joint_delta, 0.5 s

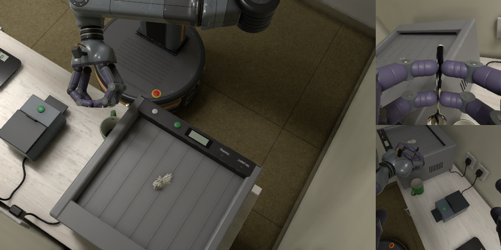R joints 60 45 -26 109 -91 84 -102, 588 -48 530, 38 69 -61, 88 -47 3, 151, tips 22 -87 176, 22 87 176, -22 87 176, -22 -87 176. L joints 85 61 -88 124 -159 100 -18, 657 306 308, 71 58 -40, 46 -81 -36, 3, tips 22 12 156, 22 -10 156, -22 -10 156, -22 11 155. Torso joints 687. Camera 935 681 1273, -35 -15 -92, -53 85 6

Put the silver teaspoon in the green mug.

R498501500502500499500500 L541337281387461585786497t500494497i500510494m500508496r500492495 T501
